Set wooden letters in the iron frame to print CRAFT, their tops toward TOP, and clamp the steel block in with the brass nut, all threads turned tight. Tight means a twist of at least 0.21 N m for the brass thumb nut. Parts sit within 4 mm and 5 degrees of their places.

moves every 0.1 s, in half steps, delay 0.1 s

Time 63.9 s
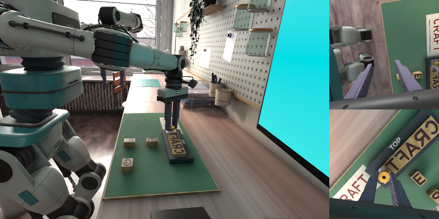C519 R511582421500600500420500441028e471504359 L448543435500600500599500514058e459473510

R502502501500614500500
R502502501500614500500
R502502501500616500500
R502502501500616500500
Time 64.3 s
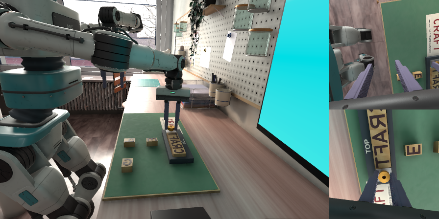C519 R511582421500600500403500523028e471505359 L448543435500600500599500514058e459473510

R502502501500616500500
R502502501500616500500
R502502501500616500500
R502502501500614500500
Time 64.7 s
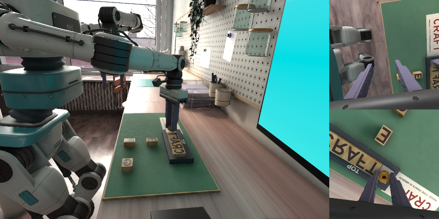C519 R511582422500600500456500590028e471506359 L448543435500600500599500514058e459473510

R502502501500614500500
R502502501500616500500
R502502501499616502500
R503502499499616502500e497514505
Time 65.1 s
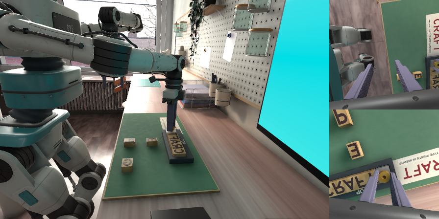C519 R511582422500600500540500592028e470507359 L448543435500600500599500514058e459473510

R503502499500616500500
R503502499498616499500
R503502499497608501512
R503500499500566500500
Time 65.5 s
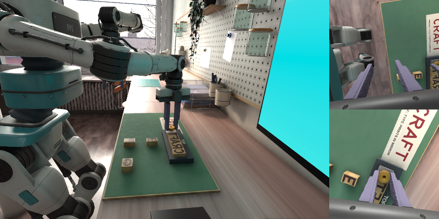C519 R511582422500600500596500529028e470510359 L448543435500600500599500514058e459473510

R503500499500524500500
hold
hold
R499500502
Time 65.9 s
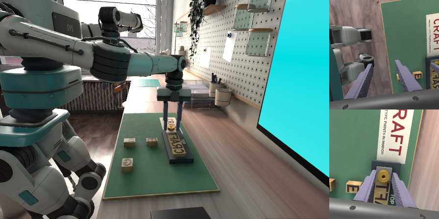C519 R511582421500600500600500509040e470511359 L449543435500600500599500514058e459473510

R497500501500490500500
R500500500500450500500
R500500500500408500500
R500500500500390500500
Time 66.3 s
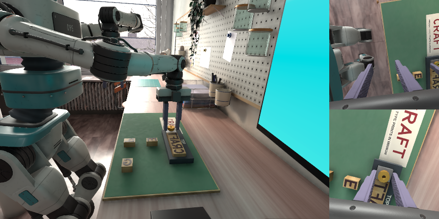C519 R511582422500600500594500535040e470510359 L449543435500600500599500514058e459473510

R500500500500386500500
R500500500500384500500
R500500500500384500500
R500500500502386501500
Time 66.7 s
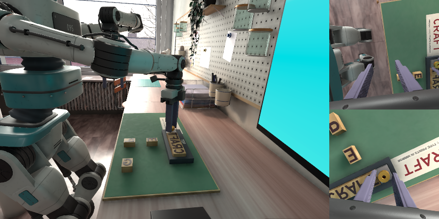C519 R511582422500600499534501594040e470508359 L449543435500600500599500514058e459473510

R500500500502386501500
R501500498500384500500
R500500500501384498500
R501500503502386501500
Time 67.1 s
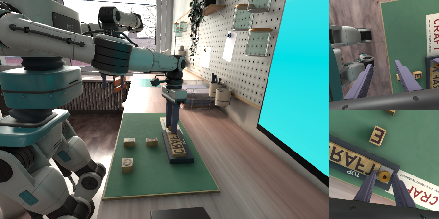C519 R511582422500600499450500587040e471507359 L449543435500600500599500514058e459473510

R500500500502386501500
R500500500500384500500
R501500498500384500500
R499500502500384500500
